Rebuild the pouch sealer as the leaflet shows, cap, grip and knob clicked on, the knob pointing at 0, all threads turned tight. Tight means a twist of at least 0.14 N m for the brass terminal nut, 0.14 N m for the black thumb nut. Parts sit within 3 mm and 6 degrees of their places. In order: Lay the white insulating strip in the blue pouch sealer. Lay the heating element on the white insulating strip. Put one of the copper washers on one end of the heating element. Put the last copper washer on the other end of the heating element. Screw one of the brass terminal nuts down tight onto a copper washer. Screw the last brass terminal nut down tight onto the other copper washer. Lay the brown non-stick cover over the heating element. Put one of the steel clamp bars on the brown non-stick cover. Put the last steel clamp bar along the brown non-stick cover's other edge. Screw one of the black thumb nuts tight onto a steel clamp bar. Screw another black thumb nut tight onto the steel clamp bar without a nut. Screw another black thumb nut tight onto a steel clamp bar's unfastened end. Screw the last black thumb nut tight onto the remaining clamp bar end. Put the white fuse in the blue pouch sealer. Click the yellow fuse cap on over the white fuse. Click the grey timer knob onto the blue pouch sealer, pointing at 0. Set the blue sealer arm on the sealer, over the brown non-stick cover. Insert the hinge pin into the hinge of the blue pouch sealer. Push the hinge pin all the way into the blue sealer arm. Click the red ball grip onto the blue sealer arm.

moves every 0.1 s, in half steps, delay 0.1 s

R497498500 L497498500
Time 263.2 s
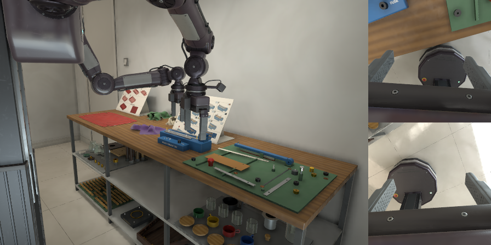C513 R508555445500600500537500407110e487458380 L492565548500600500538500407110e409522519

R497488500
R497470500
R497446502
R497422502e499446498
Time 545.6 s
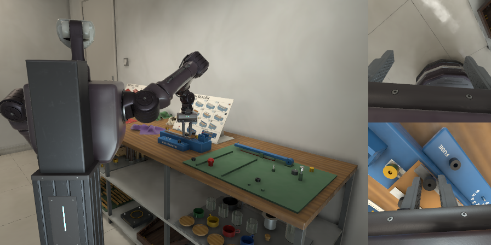C513 R504599589501600500406500467026e511499518 L353649588500600500600500506110e355605501

R499498498500396500500e498502507
R498498497498398501500e495500506
R498498497498398501500e495502506
R499498498500396500500e499506506
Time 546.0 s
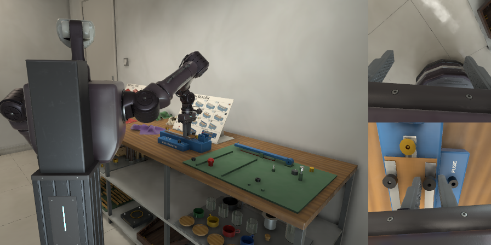C513 R504600588500600499457500410026e511499518 L354649588500600500600500506110e355605501

R499498498500396500500
R499498498500420500500e490496507
R499496498500462500500
hold
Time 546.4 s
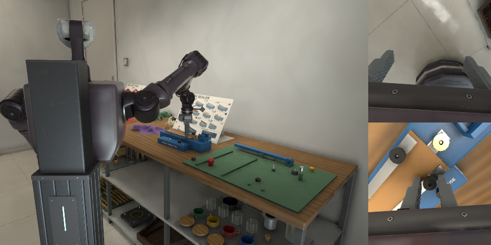C513 R504599589500600500512500401026e510499518 L353649588500600500600500506110e355605501

hold
hold
R498498497500500500474
hold
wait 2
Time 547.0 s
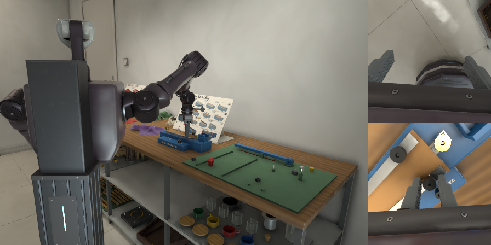C513 R504599589500600499512500401019e510499518 L354649588500600500600500506110e355605501

hold
hold
R499498498500524500500
R499498498502566499500
R499498498502594499500
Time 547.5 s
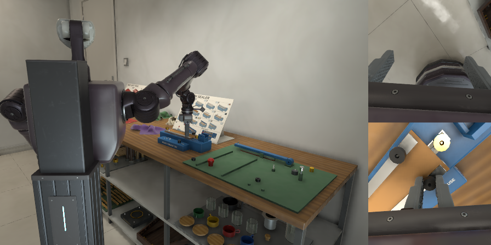C513 R504599589500600499498499400019e511500518 L353649588500600500600500506110e355605501

R498498497502602499500
R498498497502602499500
R498498497500604500500
R498498497500604500500e512526506
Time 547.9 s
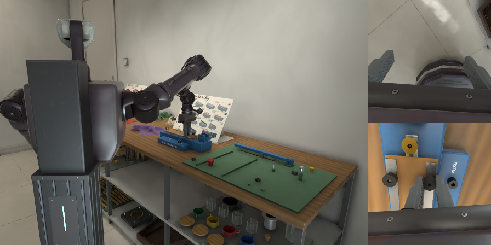C513 R504600589500600499422500437019e514504518 L354649588500600500600500506110e355605501

R498498497502602499500
R498498497502602499500
R498498497500604500500e498506507
R498498497500604500500
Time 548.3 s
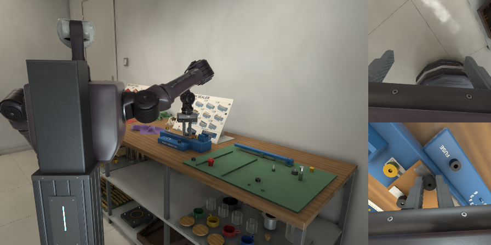C513 R504600589500600500400500501019e517507518 L354649588500600500600500506110e355605501

R499498498500602500500e493498508
R499498498499604498500
R499498498499604498500e493498508
R499498498499604498500
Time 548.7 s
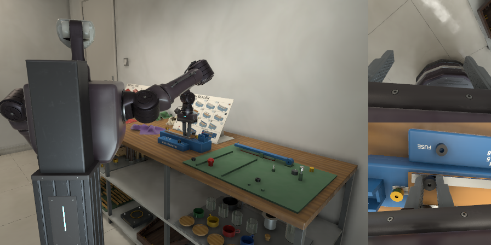C513 R504600589500600500437500578019e517507518 L354649588500600500600500506110e355605501

R499498498499602498500e493498508
R499498498500602500500e492496506
R499498498500604500500
R499498498499604498500e495500506
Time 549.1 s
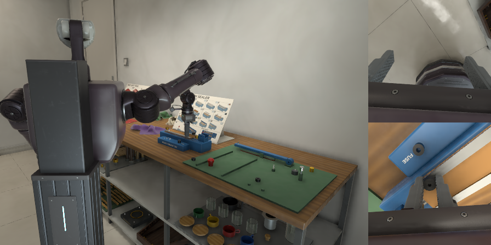C513 R504600589500600500501500600019e517508518 L353649588500600500600500506110e355605501

R499498498499604498500e493498508
R499498498499602498500e493498508
R499498498500602500500e494498505
R499498498500604500500
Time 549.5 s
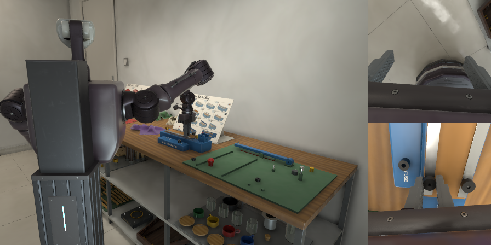C513 R504600589500600500571500570019e516507518 L354649588500600500600500506110e355605501

R499498498500604500500e495500506
R499496498500604500500
R499496498499602498500e495500506
R499496498499602498500
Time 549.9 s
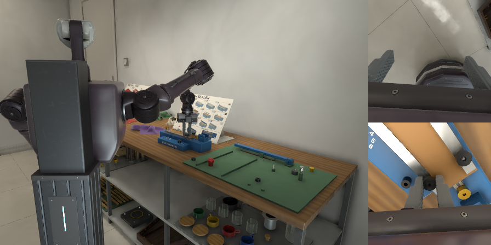C513 R504600589500600500600500499019e516507518 L354649588500600500600500506110e355605501

R499496498502604499500
R499496498502582499500
R499496498500538500500
hold
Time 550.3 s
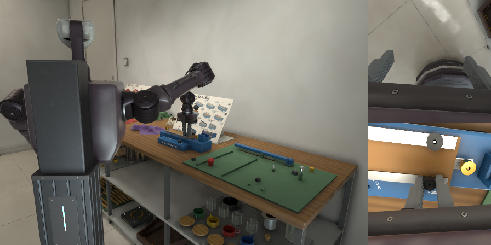C513 R504600589500600500579500439019e518510518 L354649588500600500600500506110e355605501

hold
R499496498500500500510
R499496498500500500507
hold
hold
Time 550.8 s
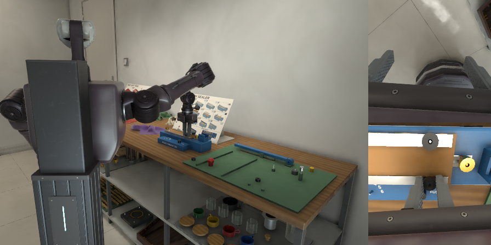C513 R504599589500600500578500438028e518510518 L354649588500600500600500506110e355605501

R498498497499492498500
R498500497499456498500
R498498497500418500500
R499498496501400502500
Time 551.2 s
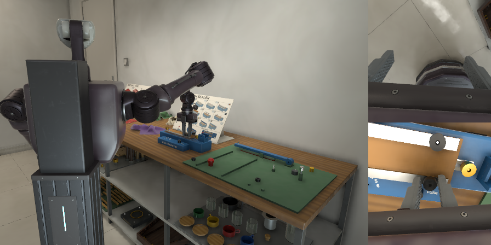C513 R504600589500600499594500466026e516508518 L354649588500600500600500506110e355605501

R498498497500398500500
R498498497500396500500
R499496498500396500500
R499498498500398500500
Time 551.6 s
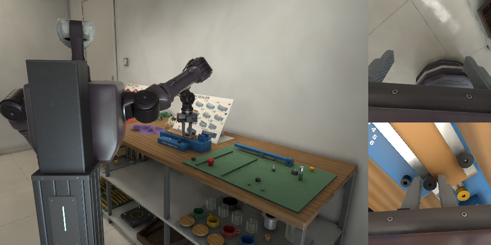C513 R504600589500600499590500543026e514503518 L354649588500600500600500506110e355605501

R498498497500398500500
R498498497500396500500
R499496498500396500500e488490504
R499496498500398500500e494498505
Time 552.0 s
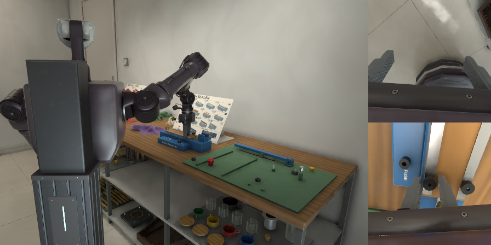C513 R504599589500600499533501594026e511500518 L353649588500600500600500506110e355605501

R500498497500398500500e498502504
R498498497500396500500e498502504
R498498497500396500500
R499498498500398500500e496502505
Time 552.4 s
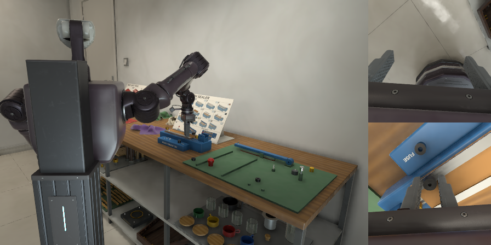C513 R504600588500600499457501590026e510499518 L354649588500600500600500506110e355605501

R499498498500398500500e501506504
R500500497500398500500e498502504
R499496498501396502500e500504503
R498496497500396500500e498504504
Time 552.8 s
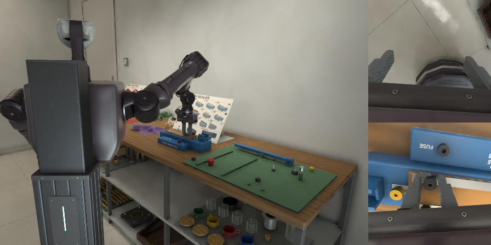C513 R504600589500600500406500534026e511499518 L354649588500600500600500506110e355605501

R498498497500396500500e496502508
R499498498500396500500e496502508
R499498498500398500500e495500506
R499498498500398500500e496502505
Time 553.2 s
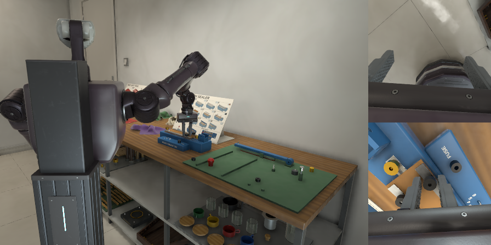C513 R504600589500600500409500458026e511499518 L354649588500600500600500506110e355605501

R498496497500396500500e495500506
R498498497500396500500e495502506
R499498498500396500500e498506507
R499498498500398500500
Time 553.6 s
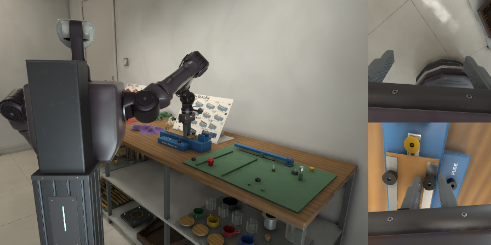C513 R504600589500600500466500406026e511499518 L353649588500600500600500506110e355605501

R499498498500404500500e486490508
R498496497500440500500
R498498497500480500500
hold
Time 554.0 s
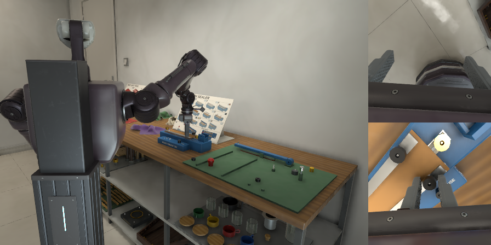C513 R504599589500600500512500401026e509497518 L354649588500600500600500506110e355605501

hold
R499498498500500500474
hold
hold
hold
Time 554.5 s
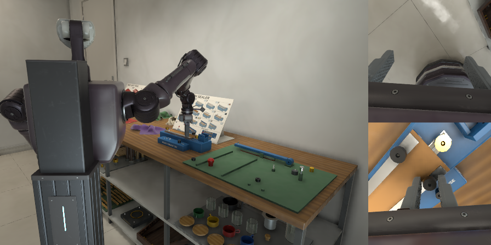C513 R504600589500600500512500401019e509497518 L354649588500600500600500506110e355605501

hold
hold
R498496497500508500500
R498496497500544500500
R498496497500582500500
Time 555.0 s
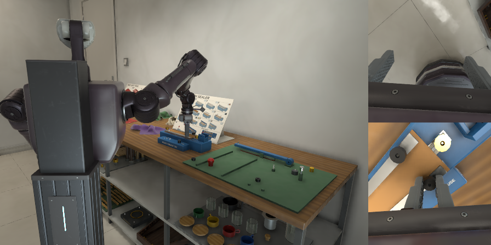C513 R504600589500600500498500400019e510498518 L354649588500600500600500506110e355605501

R498496497500600500500
R498496497500602500500
R498496497500604500500e515526507
R498496497500604500500
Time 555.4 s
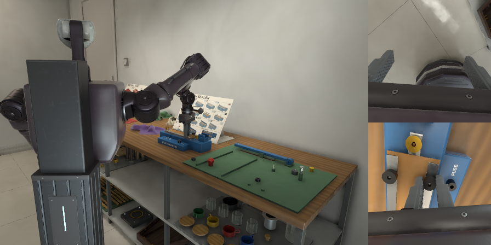C513 R504600589500600500436500423019e514503518 L354649588500600500600500506110e355604501

R498496497502602499500
R499496498502602499500
R499496498500604500500
R499496498500604500500
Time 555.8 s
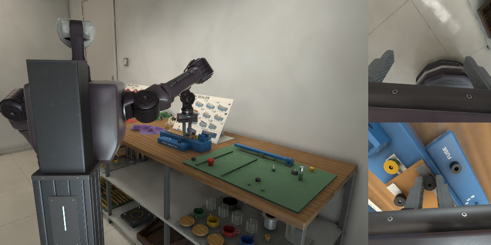C513 R504600589500600500400500491019e516507518 L354649588500600500600500506110e355604501

R499496498500604500500e496506508
R499496498499602498500e490496507
R499496498499602498500
R499496498500604497500e495498506
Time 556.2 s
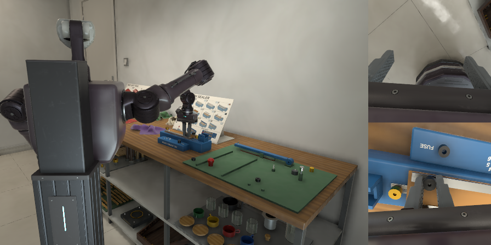C513 R504600589500600500423500564019e517508518 L353649588500600500600500506110e355605501

R499496498500604497500
R499496498500602500500e492496506
R499496498500604500500
R499496498500604500500e493498508
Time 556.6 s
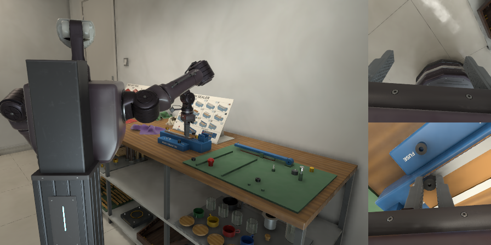C513 R504600589500600500491500600019e517508518 L353649588500600500600500506110e355605501

R499496498500602500500
R499496498499602498500e492496506
R499496498499604498500
R499496498500604500500e493498508
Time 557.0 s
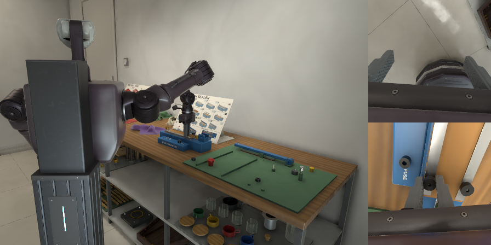C513 R504600589500600500564500577019e516508518 L354649588500600500600500506110e355605501

R499496498500604500500
R499496498500602500500e495498506
R499496498500602500500
R498496497499604498500e494498505
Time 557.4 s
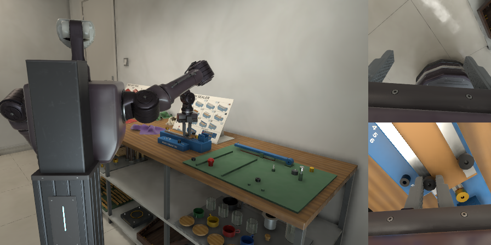C513 R504600589500600500600500499019e517508518 L354649588500600500600500506110e355604501

R498496497500604497500
R498496497502596499500
R498496497500560500500
hold
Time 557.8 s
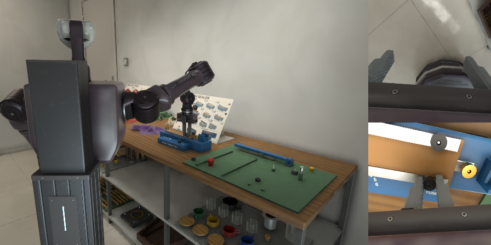C513 R504600589500600500581500441019e517509518 L354649588500600500600500506110e355605501

R498496497500502500500
hold
R498496497500500500510
R498496497500500500507
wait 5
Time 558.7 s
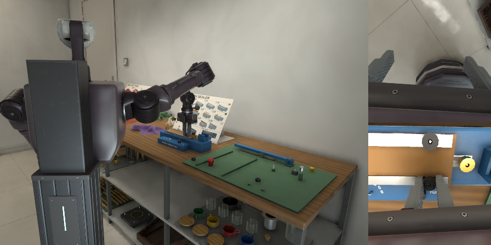C513 R504600589500600500578500438019e517509518 L354649588500600500600500506110e355605501

hold
R499496498500492500500
R499498498500456500500
R499498498500418500500
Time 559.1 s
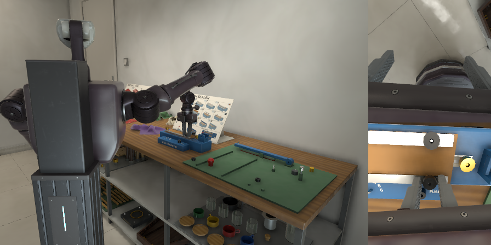C513 R504600589500600500587500450026e517508518 L354649588500600500600500506110e355605501

R499498498500400500500
R498498497500398500500
R498498497500398500500
R500498497500396500500
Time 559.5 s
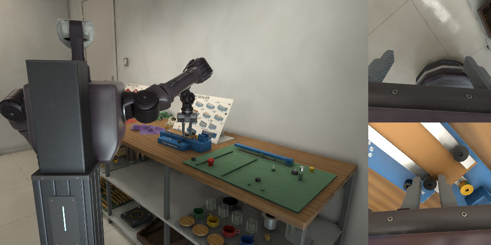C513 R504600589500600500597500524026e514504518 L353649588500600500600500506110e355605501

R499496498500396500500
R498498497500398500500
R498498497500398500500
R499498498500396500500e489492505
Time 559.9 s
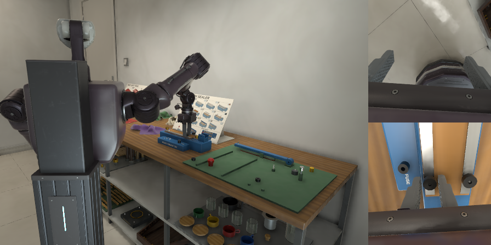C513 R504600588500600499552501586026e511499518 L354649588500600500600500506110e355605501

R499496498500396500500e499504506
R500498497500398500500
R499498498500398500500e496502505
R496496498502396499500e501506504
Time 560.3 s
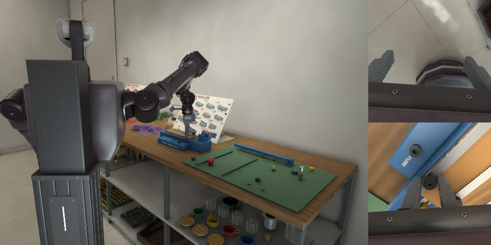C513 R504600589500600499467501594026e510499518 L354649588500600500600500506110e355604501

R498498497500396500500e500504503
R500498497500398500500e496502505
R500498497500398500500e499504506
R499498498500396500500e496500505
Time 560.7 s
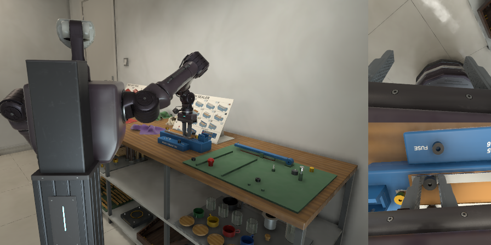C513 R504600589500600500414501552026e511499518 L354649588500600500600500506110e355605501

R499498498500396500500e495502506
R498498497500396500500e495500506
R498496497500398500500e496500505
R499496498500398500500e496502505
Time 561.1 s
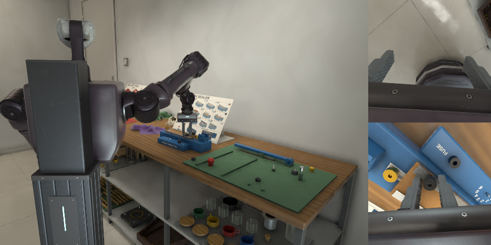C513 R504599589501600500403501476026e511499518 L354649588500600500600500506110e355604501

R499498498498398501500e498506507
R499498498498396501500e498504507
R499498498500396500500e496502505
R498498497500396500500e494500505
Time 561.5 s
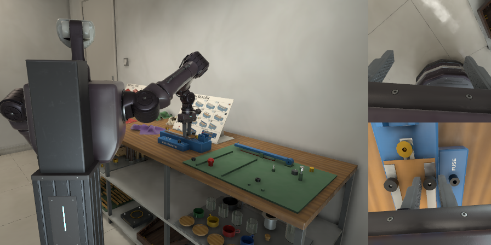C513 R504600589500600500448500414026e511499518 L354649588500600500600500506110e355605501

R498498497500396500500e492498506
R499498498500404500500e493498508
R499498498500442500500
R499498498500480500500
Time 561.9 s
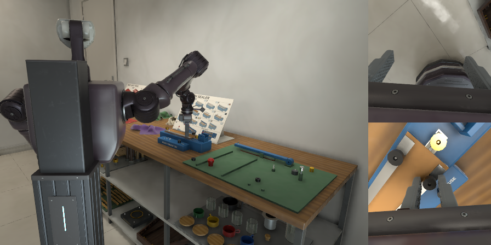C513 R504600589500600500510500401026e510498518 L354649588500600500600500506110e355604501

hold
hold
R498498497500500500474
hold
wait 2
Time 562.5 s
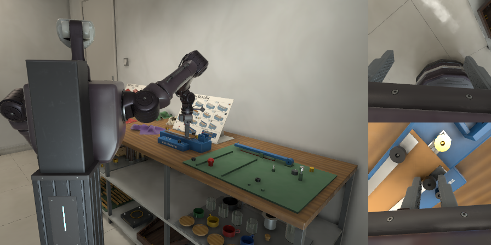C513 R504600589500600500512500401019e510498518 L354649588500600500600500506110e355605501

hold
hold
R499498498500508500500
R499498498500544500500
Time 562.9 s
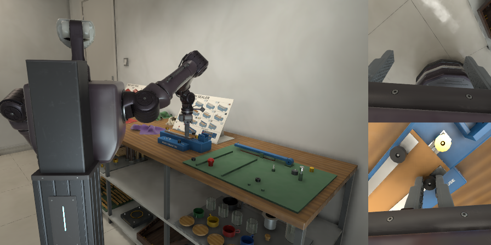C513 R504600589500600500505500400019e510498518 L353649588500600500600500506110e355605501

R499498498500582500500
R498498497502600499500
R498498497502604499500e515526504
R498498497500604500500
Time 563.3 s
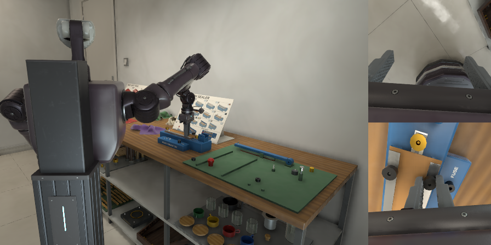C513 R504600589500600500436500423019e513503518 L354649588500600500600500506110e355605501

R498498497500604500500
R498498497500602500500
R498496497500602500500
R498496497500604500500
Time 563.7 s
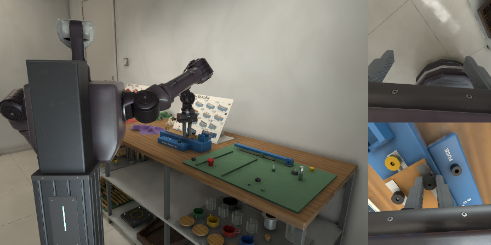C513 R504600589500600500402500481019e516506518 L354649588500600500600500506110e355605501

R498496497500604500500e498506507
R498496497500602500500e493496508
R498496497500602500500
R498496497500604500500e493498508
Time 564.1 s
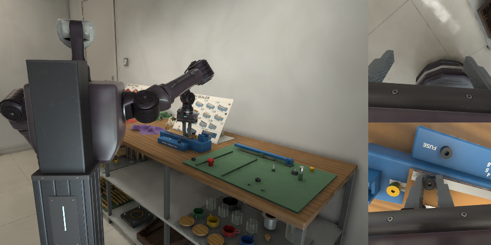C513 R504600589500600500423500564019e517507518 L354649588500600500600500506110e355604501

R498496497499604498500
R498496497499602498500e493500508
R499496498500604500500
R499496498500604500500e493500508
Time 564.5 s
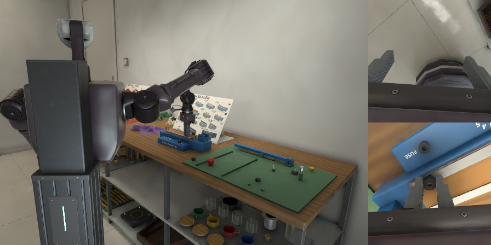C513 R504600589500600500481500598019e517508518 L354649588500600500600500506110e355605501

R499496498500604500500
R499496498499602498500e493498508
R499496498499602498500
R499496498500604500500e493496508
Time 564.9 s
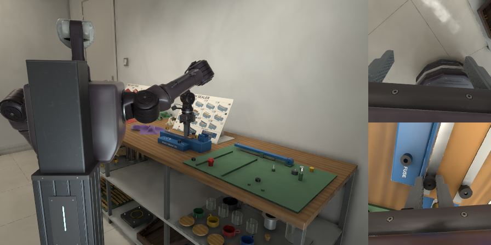C513 R504600589500600500556500583019e517508518 L354649588500600500600500506110e355604501

R499496498500604500500
R499496498500604500500e492496506
R499496498500604500500
R499496498499602498500e494498505
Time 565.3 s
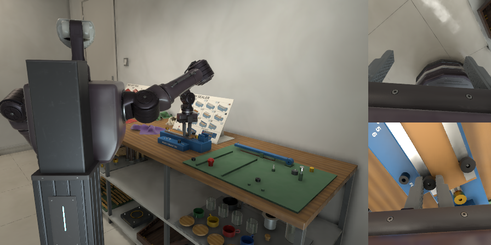C513 R504600589500600500598500518019e517507518 L353649588500600500600500506110e355605501

R499496498499602498500
R499496498500604497500
R499496498502598499500e499506506
R499496498500560500500
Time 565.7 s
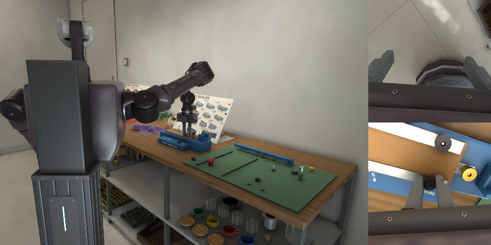C513 R504600589500600500584500445019e517509518 L354649588500600500600500506110e355605501

hold
hold
R499496498500500500500
R499496498502500499510
R499496498502500499507
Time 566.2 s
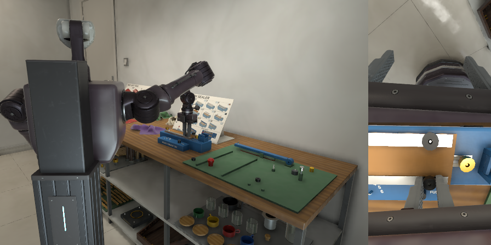C513 R504600589500600500578500438019e517509518 L354649588500600500600500506110e355605501

hold
hold
hold
hold
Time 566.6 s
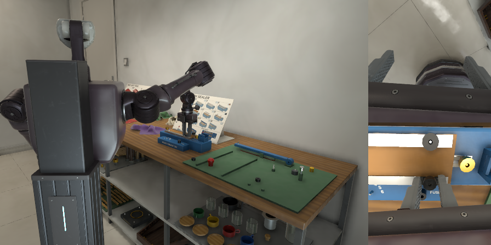C513 R504599589500600500578500438026e517508518 L354649588500600500600500506110e355605501

R499498496500492500500
R498498497500456500500
R498498497500418500500
R498498497499400498500
